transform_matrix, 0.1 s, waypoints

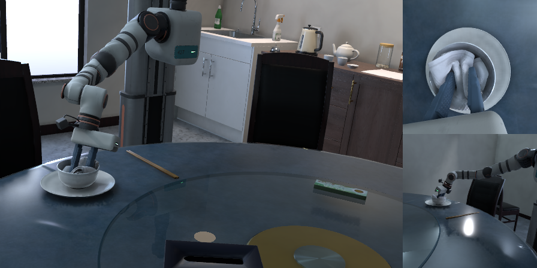R 424 -623 47, 23 -39 -89, -87 -50 0, 32. Camera 1566 -1222 576, -70 65 -30, 66 75 9
matrix: 0.442 -0.868 0.226 0.424 -0.774 -0.496 -0.393 -0.623 0.453 -0.002 -0.891 0.047; gripper: 0.032

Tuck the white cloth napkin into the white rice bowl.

matrix: 0.450 -0.865 0.224 0.418 -0.775 -0.502 -0.384 -0.619 0.445 -0.001 -0.896 0.065
